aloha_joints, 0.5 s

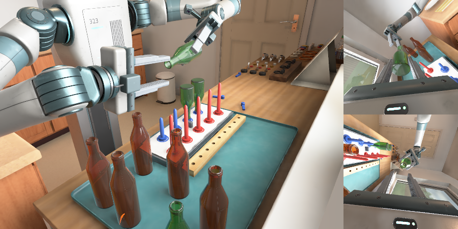R joints 47 59 -38 108 -38 59 -153, 546 -178 325, 1 99 -14, 2 14 99, 50. L joints 95 48 -95 129 -101 15 -29, 522 -29 329, 21 -93 -31, -77 5 -64, 53. Torso joints 715. Base. Camera 909 -606 498, -55 69 -47, 80 60 -5
[1.651, 0.842, -1.664, 2.255, -1.769, 0.265, -0.515, 0.42, 0.823, 1.037, -0.670, 1.878, -0.659, 1.022, -2.662, 0.39, 0.715, 0.000, 0.000, 0.000]

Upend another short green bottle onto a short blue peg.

[1.880, 0.727, -1.733, 2.293, -1.681, 0.640, -0.446, 0.34, 1.085, 1.027, -0.837, 1.685, -0.953, 1.281, -2.485, 0.39, 0.714, 0.000, 0.000, 0.000]
